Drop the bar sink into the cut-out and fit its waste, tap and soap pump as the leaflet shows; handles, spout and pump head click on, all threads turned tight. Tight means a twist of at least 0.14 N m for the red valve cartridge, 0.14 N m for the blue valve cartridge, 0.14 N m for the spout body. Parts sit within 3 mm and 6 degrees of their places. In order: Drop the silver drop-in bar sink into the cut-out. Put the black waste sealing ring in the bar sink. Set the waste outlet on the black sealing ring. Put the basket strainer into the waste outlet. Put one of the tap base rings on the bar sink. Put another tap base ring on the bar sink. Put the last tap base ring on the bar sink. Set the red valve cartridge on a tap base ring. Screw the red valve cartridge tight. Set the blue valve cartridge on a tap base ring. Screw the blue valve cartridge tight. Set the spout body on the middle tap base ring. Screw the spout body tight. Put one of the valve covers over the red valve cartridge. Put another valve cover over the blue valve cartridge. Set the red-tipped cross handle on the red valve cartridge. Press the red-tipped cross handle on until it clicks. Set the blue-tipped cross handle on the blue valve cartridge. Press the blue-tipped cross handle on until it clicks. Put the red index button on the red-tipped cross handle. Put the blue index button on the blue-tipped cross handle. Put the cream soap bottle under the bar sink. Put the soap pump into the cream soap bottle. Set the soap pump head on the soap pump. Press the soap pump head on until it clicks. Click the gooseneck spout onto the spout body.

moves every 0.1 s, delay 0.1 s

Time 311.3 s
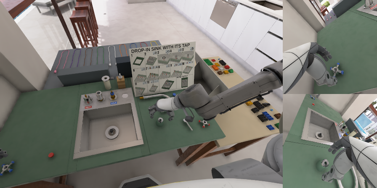C550 R526645332501600500405501531077t511504634i525597636m506598635r489544571e623546321 L351649276500600500537500407065t512490634i526409635m507408635r489457571e391618173 E488550

hold
hold
hold
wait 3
R501504498500500501500t500502500i500498500m500496500
R501509498t501506500i500495500m500493500
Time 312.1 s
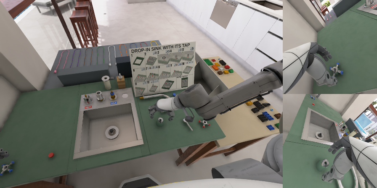C550 R526645331501600500405501531077t511504634i525597636m506598635r489544571e623546321 L351650276500600500537500407065t512490634i526409635m507408635r489457571e392618173 E488550

R501514498t501509500i500491500m500490500
R501516499t502511500i500490500m500489500
R500515499t502510500i500490500m500489500
R500511499t502510500i500490500m500489500
R500505499t502509500i500489500m500489500
